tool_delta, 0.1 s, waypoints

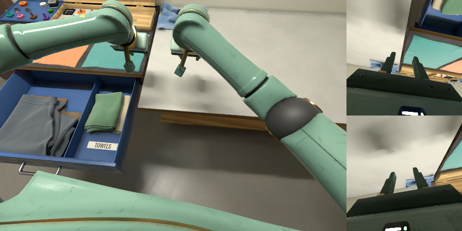R 58 402 473, 8 84 54, -99 0 14, 46. L -123 406 497, 8 84 54, -99 0 14, 46. Base. Head 11 60. Camera 1307, 0 87 50, 100 0 0

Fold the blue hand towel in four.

R500500500500501499500 L500499500500501500500 B508499501 E500499
